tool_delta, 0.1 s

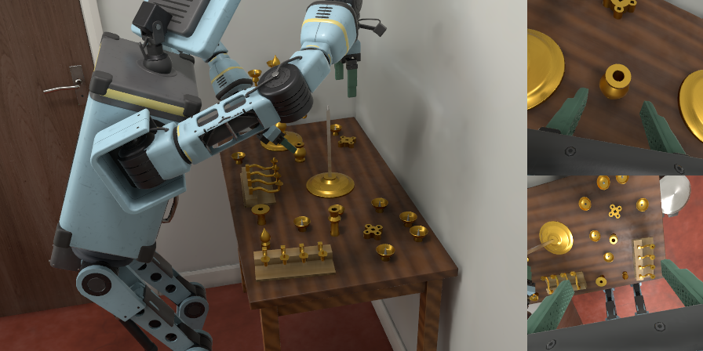R 158 592 1457, 0 100 0, 15 0 -99, 110. L 7 982 1901, 61 75 26, 39 0 -92, 66. Base. Camera 1055, -4 50 87, 100 8 0

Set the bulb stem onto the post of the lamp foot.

R500500500 L499498505500501500500 B500500500
